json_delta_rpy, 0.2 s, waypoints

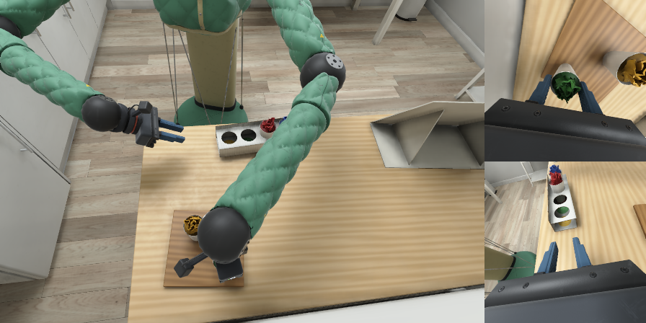R 711 129 103, -32 75 -57, 92 40 0, 30. L 1027 339 82, 0 0 -100, -89 -46 0, 52. Camera 1150 371 724, -53 -6 -85, -19 98 5

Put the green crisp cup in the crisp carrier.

{"right": {"position": {"x": -0.2, "y": 0.0, "z": 0.1}}, "left": {"position": {"x": 0.1, "y": -0.8, "z": -1.1}, "grip": 0.43}}
